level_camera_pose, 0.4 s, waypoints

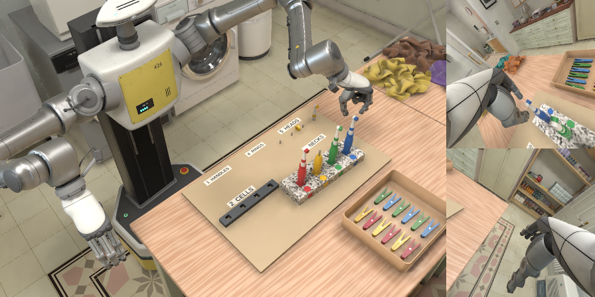R -322 827 490, 0 100 0, 57 0 -82, 104, tips 9 -10 133, 25 112 135, 7 113 135, -11 113 131. L 350 848 921, 3 100 -1, -99 2 -12, 18, tips 15 -27 134, 16 -75 135, 7 -47 79, -11 -44 71. Base. Camera 1076, -4 73 68, 100 6 0
R420707373500600500557500418104t500500500i500500500m500500500r500500500 L588712480503600499401502488018t500500500i500500500m500500500r500500500 B500500500

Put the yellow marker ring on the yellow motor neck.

L579716489502600509401501514018m500500502r500500499
